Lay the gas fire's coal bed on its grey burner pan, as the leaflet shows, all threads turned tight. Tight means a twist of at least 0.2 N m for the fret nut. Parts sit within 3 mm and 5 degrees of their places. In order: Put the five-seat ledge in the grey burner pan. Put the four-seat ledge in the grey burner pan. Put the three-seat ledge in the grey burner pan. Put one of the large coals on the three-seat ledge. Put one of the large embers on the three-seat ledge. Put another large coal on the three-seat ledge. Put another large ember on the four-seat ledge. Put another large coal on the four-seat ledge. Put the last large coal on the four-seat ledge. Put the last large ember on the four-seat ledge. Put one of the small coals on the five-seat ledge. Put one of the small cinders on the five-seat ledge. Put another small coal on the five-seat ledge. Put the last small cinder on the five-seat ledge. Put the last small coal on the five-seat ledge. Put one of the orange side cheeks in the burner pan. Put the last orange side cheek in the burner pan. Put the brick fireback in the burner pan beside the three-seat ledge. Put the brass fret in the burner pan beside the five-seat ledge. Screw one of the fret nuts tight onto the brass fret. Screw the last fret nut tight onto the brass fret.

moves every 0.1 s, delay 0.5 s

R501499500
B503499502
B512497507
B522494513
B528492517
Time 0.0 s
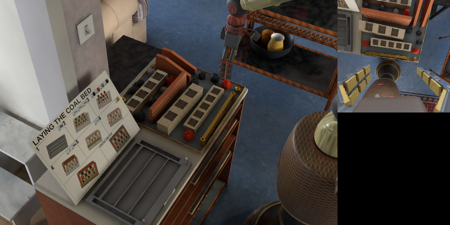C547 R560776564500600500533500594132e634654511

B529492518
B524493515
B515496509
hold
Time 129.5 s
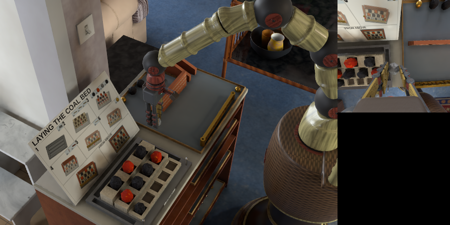C547 R489804516500600500551500586033e577675510

R495501444
R495502444
R495507445
R496514447
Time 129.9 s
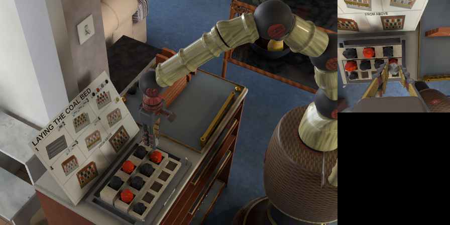C547 R488805492500600500551500586033e576676500

R498528457
R499539470500499501500
R500541485
R500534496499500501500
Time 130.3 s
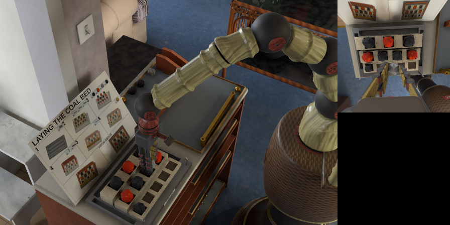C547 R486807468500600500551500586033e573679489

R501518502
R502506503
hold
hold
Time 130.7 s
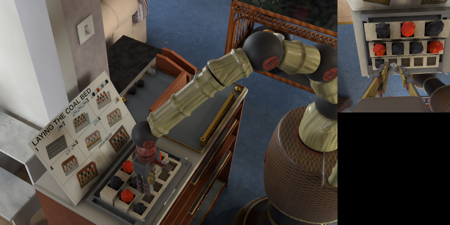C547 R485820452500600501550499587033e567687479

hold
hold
R501498502
hold
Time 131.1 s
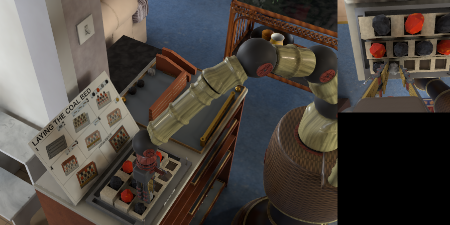C547 R484827451500600499550501586033e564692478

R502497502
hold
hold
Re492503497
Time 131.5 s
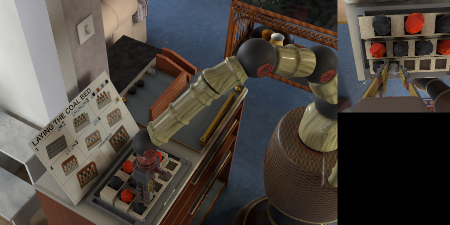C547 R484827451500600500550500586033e564692478

hold
hold
R501502501
R501506501
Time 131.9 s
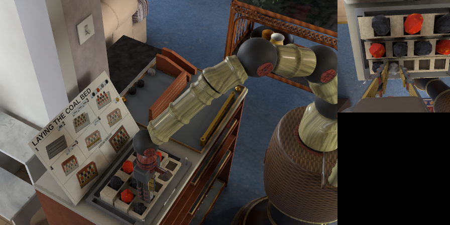C547 R485827452500600500550501586033e564692478

R501506501
R501503501
hold
hold
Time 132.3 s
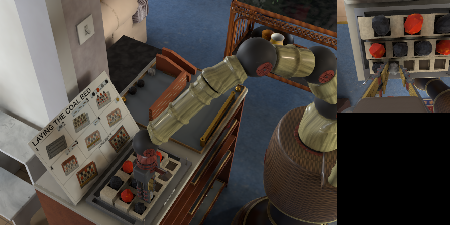C547 R484827452500600500550500586033e564692478

hold
hold
R501499500500500500510
R501499500500500500506
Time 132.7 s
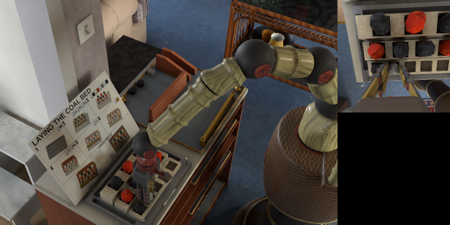C547 R484829452500600499550501586033e563693478

hold
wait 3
R502489501
R502475501
R500460505
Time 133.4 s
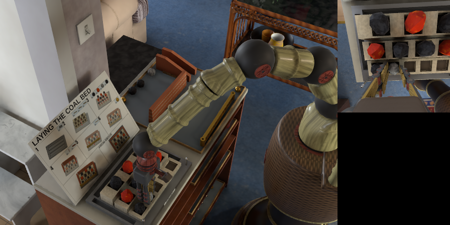C547 R484830452500600500550501586036e563693478

R500451513
R499456526
R497467541
R497482552
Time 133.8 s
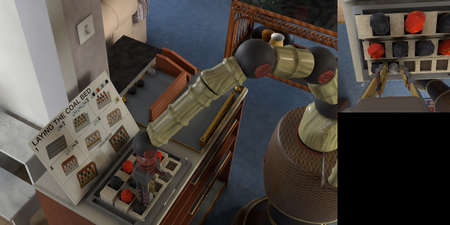C547 R484828452500600500550501586039e563693478

R497492556
R497497556
R496498556
R496499557
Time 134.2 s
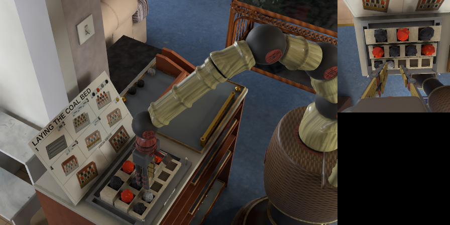C547 R484810459499600499550501586039e569684482

R496499557
R497499557
R497499557
R497499557
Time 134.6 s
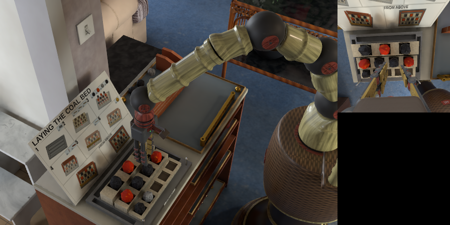C547 R481808482500600499550501586039e570681493

R497499557
R496499557
R497500557
R496499557
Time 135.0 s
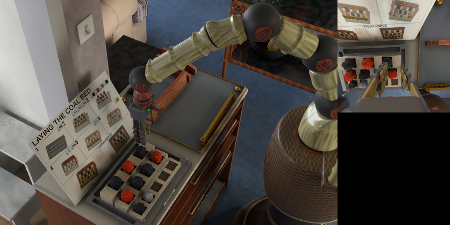C547 R479808505500600499550501586039e569681503

R496498557
R497499557
R497500557
R496499557
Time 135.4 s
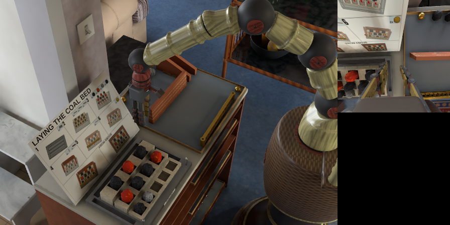C547 R477808528500600499550501586039e567683514

R496499556
R497500556
R497499557
R497501557
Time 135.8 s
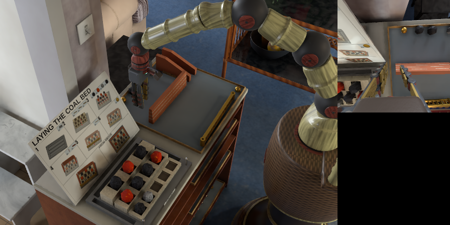C547 R474809552500600499550501586039e564688525

R496504556
R497513551
R497523546
R499531533
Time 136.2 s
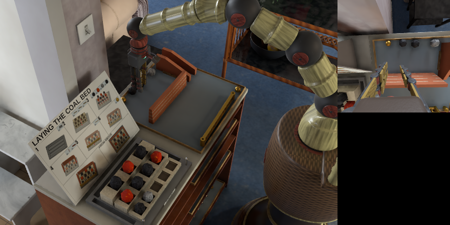C547 R472809575500600499550501587039e562695537

R499531517
R500522503
R501509498
hold
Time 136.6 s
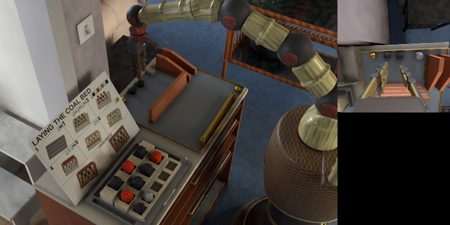C547 R470813598500600499550501587039e558706549

R501498498
hold
hold
hold
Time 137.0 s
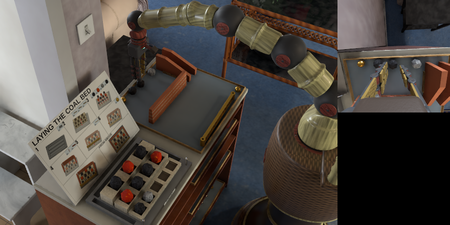C547 R469824605500600499550501587039e555717555

R501498497
hold
R501498497
hold
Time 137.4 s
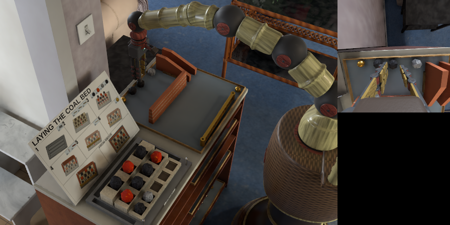C547 R469824605499600500550501586039e555717555

hold
R501510499500500500505
R501521498
R501526498
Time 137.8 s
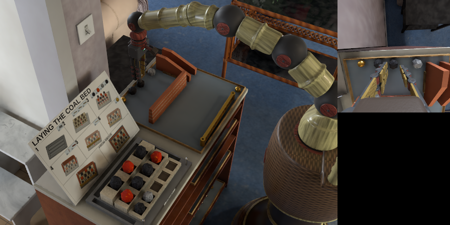C547 R469824604499600500550501586039e555717555

R500519499
R501509499
hold
hold
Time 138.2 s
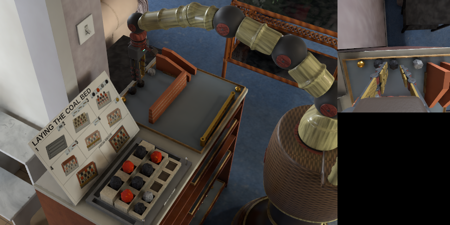C547 R469827604499600500550501586039e555718555

hold
hold
hold
hold
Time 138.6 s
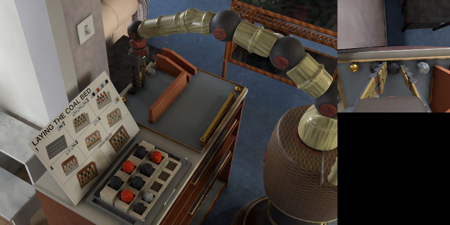C547 R469835604500600500550501586044e554723556

hold
hold
hold
R502497499
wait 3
R501498499500500500460
R501498499500500500460
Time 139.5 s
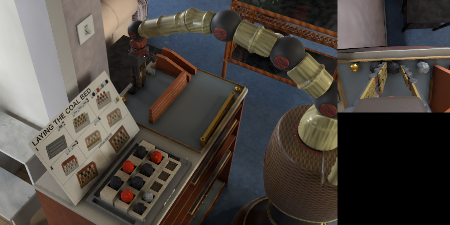C547 R469835604500600500550501586044e554723556

R501498499500500500460
hold
hold
R501498499500500500462
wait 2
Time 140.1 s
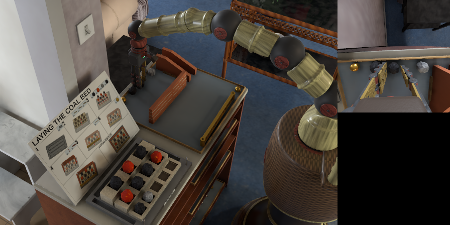C547 R469834604500600500550501586044e554722556

R501496499
R501483499
R501467498
R501451497
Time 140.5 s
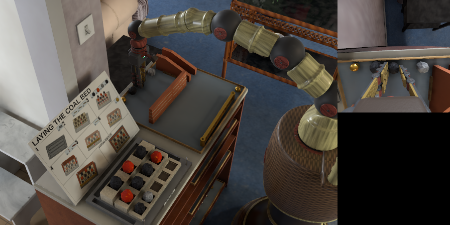C547 R469834604500600499550501586034e554722556

R503447493
R504451480
R506462464
R507476451
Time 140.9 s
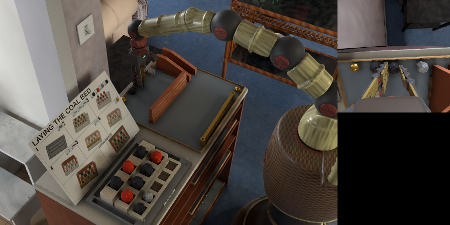C547 R469833604500600499550501586033e554721556

R508485445
R509494443500500499500
R509497444
R510498444
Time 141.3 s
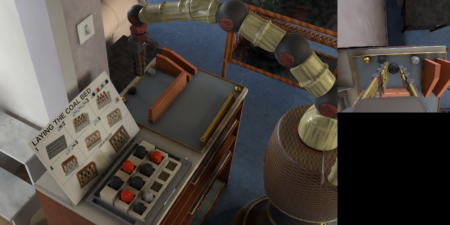C547 R470813601499600499550501586033e558709552

R509497444
R509497444
R510498444
R510498445
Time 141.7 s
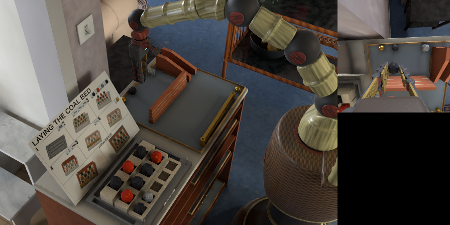C547 R473807580499600500550500586033e562695540

R510498445
R509498445
R509498445
R509498446
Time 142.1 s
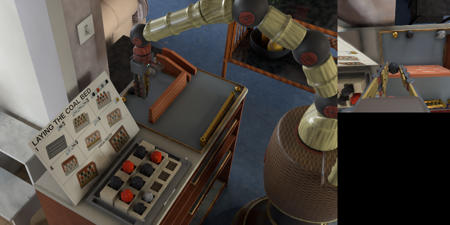C547 R477806556500600501550500586033e566687528

R509498446
R510498445
R510498445
R509497445
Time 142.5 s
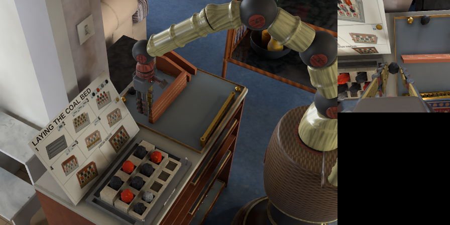C547 R480806533500600501550500586033e569682517

R509498446
R509499446
R509500446
R509504446
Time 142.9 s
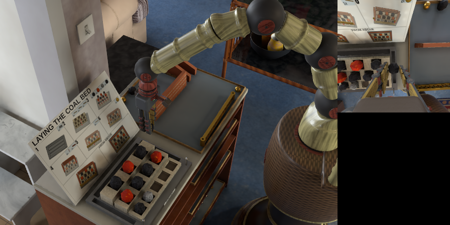C547 R484806510500600501550500586033e572679507

R509512449
R507526459
R505537472
R504540487
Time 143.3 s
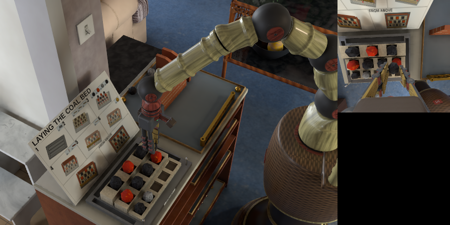C547 R488806488500600500550499586033e574677496

R502533497
R501518501
R502505501500500501500
R502498501
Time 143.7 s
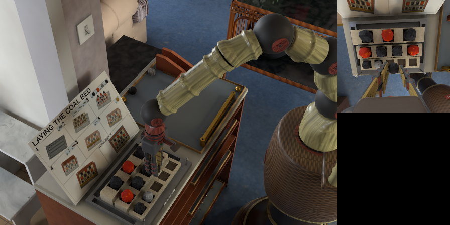C547 R491812467500600501550499586033e573680487

hold
hold
hold
R500498502
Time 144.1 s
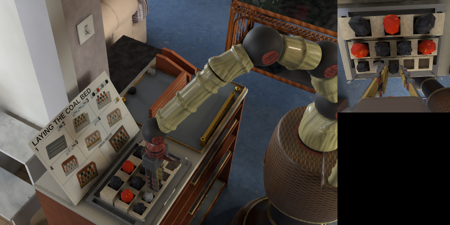C547 R492826463501600500550500586033e568687484

R500498503
hold
hold
hold
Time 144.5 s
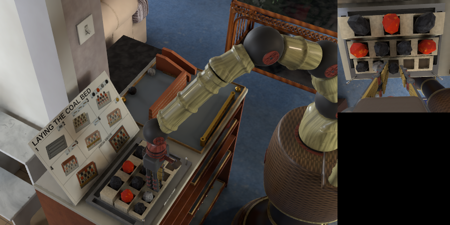C547 R492826463500600500550500586033e568686484

R501503500
R501507500
R501508500
R500503500
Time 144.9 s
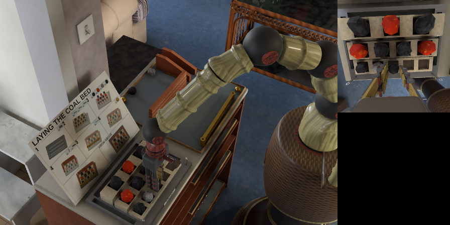C547 R491826464500600500550500586033e568687484

R501500501
hold
hold
R501499501500500500510
R501499500500500500506
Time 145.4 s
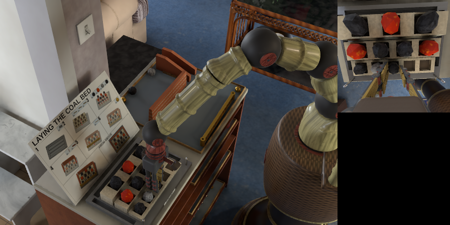C547 R491829464500600500550500586033e567688484

hold
hold
hold
hold
R502489501
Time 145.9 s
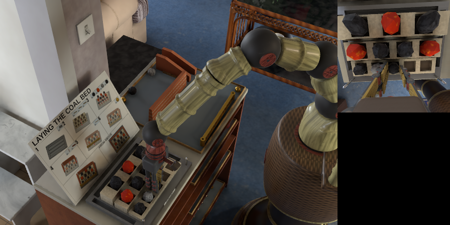C547 R491829464500600500550500586033e567688484

R502475502
R502462510
R504459524500499500500
R506465539500497500500
